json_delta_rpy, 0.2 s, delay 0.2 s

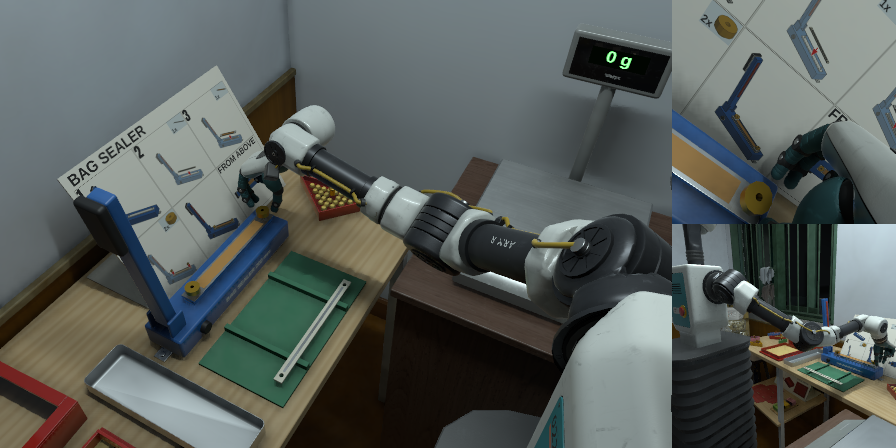R 540 -587 944, 0 0 -100, 98 -20 -1, 33, tips 15 22 125, 24 70 125, 7 70 125, -10 40 66, -21 39 60. Base. Camera 182 220 1722, 18 -70 -69, -97 -25 0

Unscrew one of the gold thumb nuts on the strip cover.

{"arm": {"position": {"x": 1.7, "y": 20.3, "z": 0.8}, "grip": 0.33, "thumb": {"thumb_x": 0.9, "thumb_y": -0.3, "thumb_z": -0.3}}}
